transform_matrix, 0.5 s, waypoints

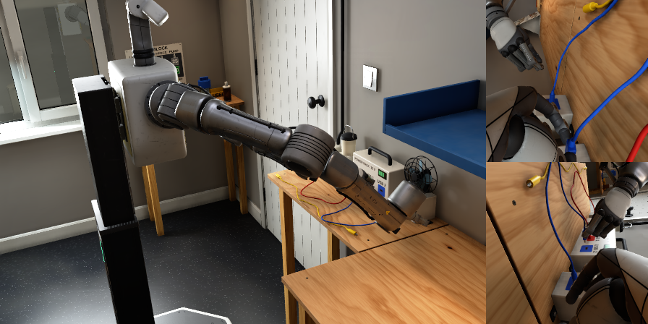R 723 -456 64, 71 1 -71, -1 100 0, 14, tips 16 29 122, 18 72 124, 7 46 80, -11 43 71. L 730 -205 49, 74 0 -68, -3 100 -4, 2, tips 18 -39 121, 22 -65 124, 7 -48 67, -12 -47 60. Camera -213 -1528 845, 32 87 -38, 93 -37 -7
right matrix: -0.707 -0.005 0.707 0.723 -0.001 1.000 0.006 -0.456 -0.707 0.003 -0.707 0.064; gripper: 0.014; thumb: 0.016 0.029 0.122; index: 0.018 0.072 0.124; middle: 0.007 0.046 0.080; ring: -0.011 0.043 0.071
left matrix: -0.676 -0.032 0.736 0.730 -0.053 0.999 -0.005 -0.205 -0.735 -0.042 -0.677 0.049; gripper: 0.002; thumb: 0.018 -0.039 0.121; index: 0.022 -0.065 0.124; middle: 0.007 -0.048 0.067; ring: -0.012 -0.047 0.060

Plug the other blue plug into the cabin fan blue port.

right matrix: -0.709 -0.003 0.706 0.725 -0.002 1.000 0.002 -0.457 -0.706 0.001 -0.709 0.061; index: 0.018 0.073 0.124; middle: 0.007 0.047 0.080
left matrix: -0.673 -0.031 0.739 0.740 -0.053 0.999 -0.006 -0.205 -0.737 -0.044 -0.674 0.046; gripper: 0.000; thumb: 0.020 -0.052 0.116; index: 0.021 -0.052 0.118; middle: 0.007 -0.049 0.067; ring: -0.011 -0.047 0.060
